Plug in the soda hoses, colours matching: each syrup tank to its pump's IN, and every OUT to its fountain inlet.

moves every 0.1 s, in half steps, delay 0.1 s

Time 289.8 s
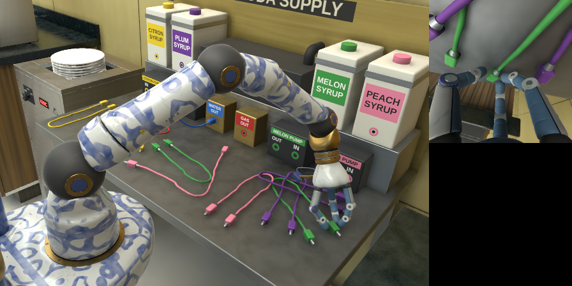C529 R583655435520588457593497538021t500464646i508505646m491505647e506559434

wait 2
R499500502t500504500i496498500m505498499
R498502503
Rt500504500i496498500m505498500
Rt500504501i497498500
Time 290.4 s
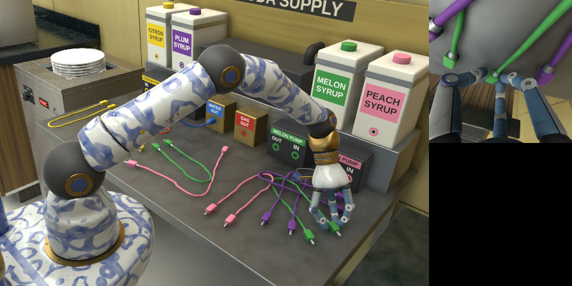C529 R583656436521588457593497538017t500467646i507504647m493504647e506559434

Rt500504500
R500498500t500505500m503499499
R506486505t500506500i497499499
R517472510500496500500t500506498i491495494m510495494
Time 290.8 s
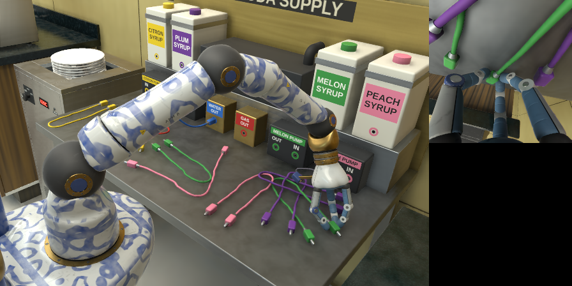C529 R582656436520588457593497538013t500471647i506503648m493503648e506559434

R535466523500478500500t500516494i478488484m523487484
R551472533503458500500t500525487i468482471m533481471
R557484537501444498500t500528485i465481467m535481466
R559494538498436496500i465481467m535481467
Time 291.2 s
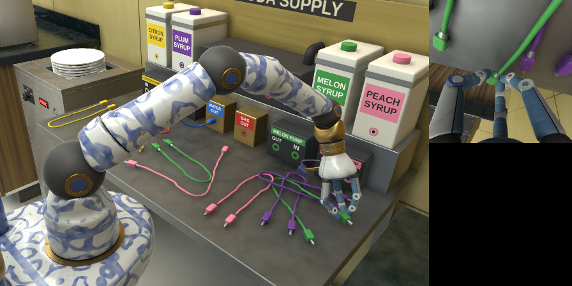C529 R590650441527588461585497552009t500474646i505502647m495502647e506559433

R557506540496436495500
R554516535495446494500m534481467
R540526527496466495500
R524532518500484497500
